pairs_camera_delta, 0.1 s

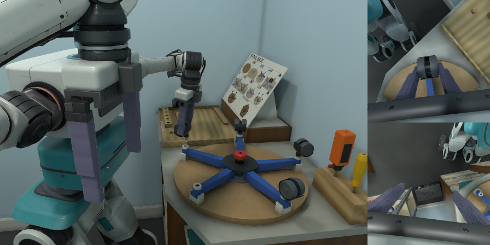R -104 67 427, 0 92 39, 22 -38 90, 128. L 2 24 1035, -11 89 44, 45 -36 82, 47. Base. Camera 1350, 0 -92 -39

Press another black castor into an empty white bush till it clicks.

R: position x=+0 y=+0 z=+0 | L: position x=-2 y=+9 z=-5 rotation rx=-0.5 ry=+0.9 rz=+0.6 grip=-10 | base forward=+0 left=+0 turn_left=+0.0
